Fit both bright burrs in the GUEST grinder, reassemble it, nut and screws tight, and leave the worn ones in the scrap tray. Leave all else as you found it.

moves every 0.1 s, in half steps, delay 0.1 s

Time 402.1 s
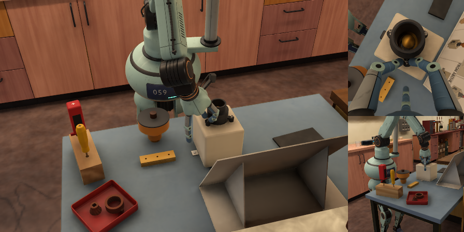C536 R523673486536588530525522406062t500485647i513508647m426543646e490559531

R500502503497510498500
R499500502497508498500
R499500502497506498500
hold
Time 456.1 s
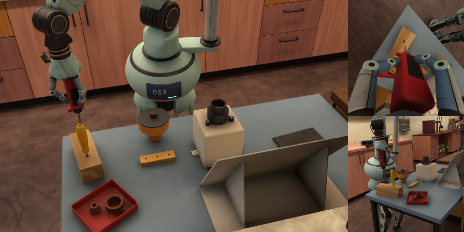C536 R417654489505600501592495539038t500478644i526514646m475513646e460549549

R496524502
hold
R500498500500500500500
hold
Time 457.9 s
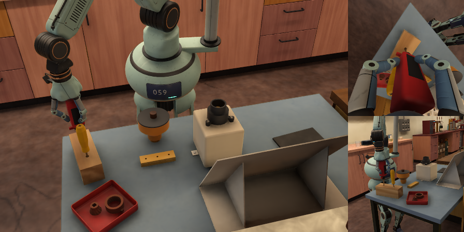C536 R416672488505600503591494541038t500478644i526514646m475513646e455556541

R500524500500498500500
R502514501500498500500
R500506500
R500500500
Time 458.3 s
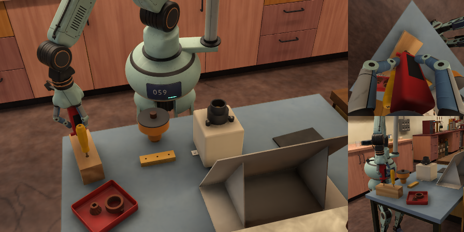C536 R416677488505600503590494542038t500478644i526514646m475513646e454558540

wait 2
R500500500t500511496i479490491m520492492
Rt500500501i499500500m501500500
Rt500498500i502501500m498501500
Rt500496500i503502500m497502500
Rt500487500i508505500m492505500
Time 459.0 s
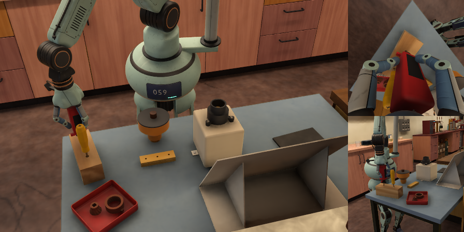C536 R416677488505600503590494542042t500476645i528516646m472514646e454558540

Rt500480501i513508500m487509500
Rt500484501i509506500m490507500
Rt500491501i504503500m495504500
hold
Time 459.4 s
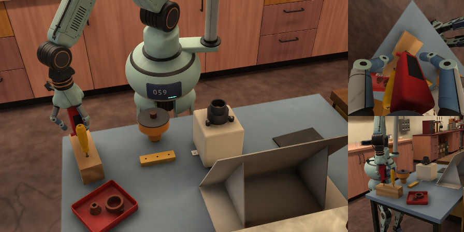C536 R416677488505600503590494542071t500457646i539522646m462521646e454558540

hold
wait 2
R500480500t500488500i510506500m490507500
R500458500t500476500i521512500m479513500
R500434500t500469500i526515500m475515500
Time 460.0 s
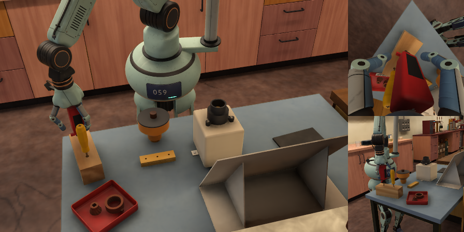C536 R416674488505600503590494542082t500451647i542524647m458524647e455556541

R500412500t500479500m481511500
R502402501t500489499
R506406502500502500500t500497500
R526428509500508500500
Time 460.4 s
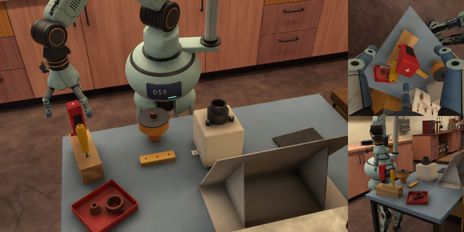C536 R417655488505600502591495542134t500425646i565537647m435537647e461549549

R550454516502514501500t500501500
R577482523500518503500t500501500
R593504528500520503500
R600518532500520500500
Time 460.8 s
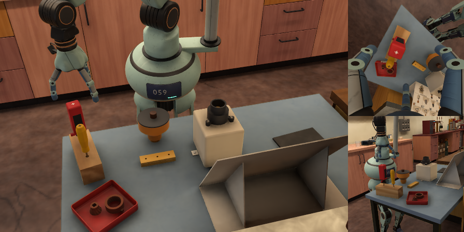C536 R429646493503600501595496531134t500425647i565538647m435538647e471542558

R598524531500520500500
R597528530500522500500
R597528530500522500500
R595530529500520500500
